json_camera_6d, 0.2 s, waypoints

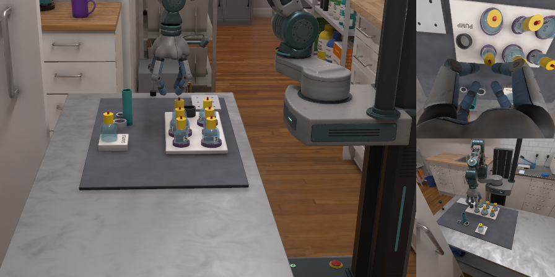R -111 -151 1969, -3 93 37, -59 28 -76, 42, tips 0 -30 157, 30 0 157, 0 30 157, -30 0 157. Camera 743, 2 -93 -38
{"arm": {"position": [-0.111, -0.151, 1.969], "rotation": [0.804, 0.243, -0.543, -0.594, 0.276, -0.756], "gripper": 0.042, "thumb": [0.000, -0.030, 0.157], "index": [0.030, 0.000, 0.157], "middle": [0.000, 0.030, 0.157], "ring": [-0.030, 0.000, 0.157]}}

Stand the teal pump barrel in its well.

{"arm": {"position": [-0.163, -0.161, 1.976], "rotation": [0.804, 0.241, -0.543, -0.594, 0.285, -0.753], "gripper": 0.053, "thumb": [0.000, -0.036, 0.157], "index": [0.036, 0.000, 0.157], "middle": [0.000, 0.036, 0.157], "ring": [-0.036, 0.000, 0.157]}}
